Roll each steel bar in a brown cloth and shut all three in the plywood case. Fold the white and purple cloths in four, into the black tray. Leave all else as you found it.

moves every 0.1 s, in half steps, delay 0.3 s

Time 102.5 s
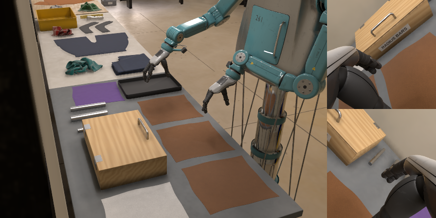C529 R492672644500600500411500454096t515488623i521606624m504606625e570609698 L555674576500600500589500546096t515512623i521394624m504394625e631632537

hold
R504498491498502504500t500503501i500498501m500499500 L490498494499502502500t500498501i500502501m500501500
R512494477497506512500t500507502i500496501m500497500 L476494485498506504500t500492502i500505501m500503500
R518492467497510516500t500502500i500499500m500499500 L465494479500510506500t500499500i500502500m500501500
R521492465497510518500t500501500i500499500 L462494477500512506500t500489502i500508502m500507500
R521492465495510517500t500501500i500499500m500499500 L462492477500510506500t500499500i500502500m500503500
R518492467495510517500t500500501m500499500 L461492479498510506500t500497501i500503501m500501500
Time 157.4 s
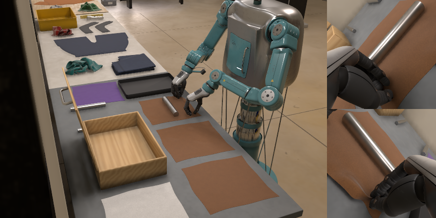C529 R520715679498600499415498447000t515537625i522550626m505549626e564680761 L536715634495600499599505514005t516460622i521442624m504439624e615671586

L496500498t500508505i502499502m499499503
L496500500t501507505
L496502500t500505504i499500502m500500503
Lt500499502i499503501m500503501
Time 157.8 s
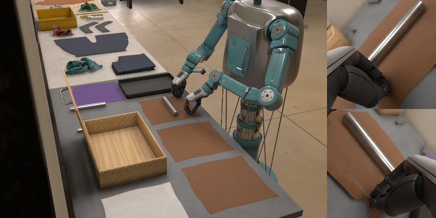C529 R520715679498600499415498447000t515537625i522550626m505549626e564680761 L535715634495600499599505514000t515452620i521445623m505446622e614671586

L500504500500500500500t501497500i500505500m500504500
Lt501495500i500507499m500505500
Li500507499m500505500
Lt501495499
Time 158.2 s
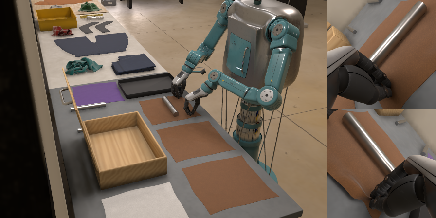C529 R520715679498600499415498447000t515537625i522550626m505549626e564680761 L535715634495600499599505514000t515458625i521445626m504446625e614671586

Lt502482494i498514495m501507497
Lt504468486i497522490m501510494
Lt506460479i496527486m501513492
L501506498
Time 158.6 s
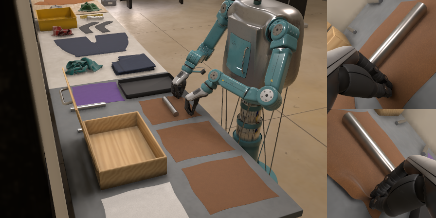C529 R520715679498600499415498447000t515537625i522550626m505549626e564680761 L535715634495600499599505514000t514457626i522449626m504451626e614671586

hold
hold
hold
L501504498
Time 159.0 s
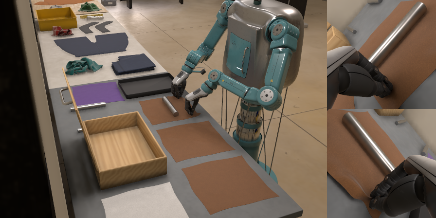C529 R520715679498600499415498447000t515537625i522550626m505549626e564680761 L535715634495600499599505514000t514453624i522451625m504453625e614671586

L501498498t506469484i496522489m501509495
L501494498t503483492i497513494m501505497
L500490500t502503499i499498500m500495500
L500492500t502503500i501500500m500498500
L500496500t502506500i503497500m500493501
Lt501503500i501499499m500496501
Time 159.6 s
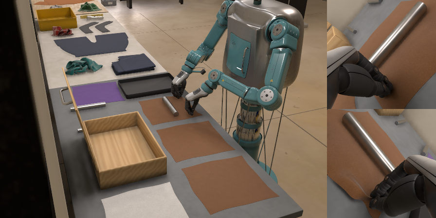C529 R520715679498600499415498447000t515537625i522550626m505549626e564680761 L535714634495600499599505514000t513453624i521450626m504452625e614671586

Lt501508500i500493500m500492501
L499500497501500498500t500502500i500498500m500498500
Lt500506500i500494500m500494500
Lt500502500i500499500m500498500
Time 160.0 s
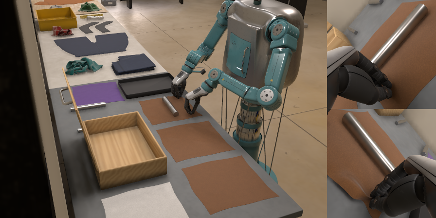C529 R520715679498600499415498447000t515537625i522550626m505549626e564680761 L535713634495600499599505514000t515460624i521447626m504446625e614671586

L501500498t500507500i500493500m500493500
Lt500502500i500498500m500499500
L501500498501500498500t500507500i500494500m500494500
L499502497t500502500i500499500m500499500
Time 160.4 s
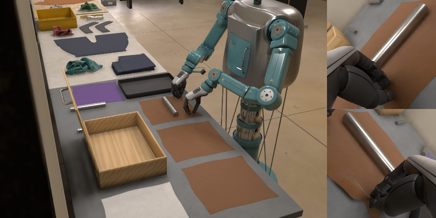C529 R520715679498600499415498447000t515537625i522550626m505549626e564680761 L535713634496600500599504514009t515465624i521441626m504441626e614671586

L500500496t500507500i500493500m500493500
Lt500501500i500498500m500499500
L500500500499500497500t500506500i500494500m500494500
Lt500510500i500490500m500490500
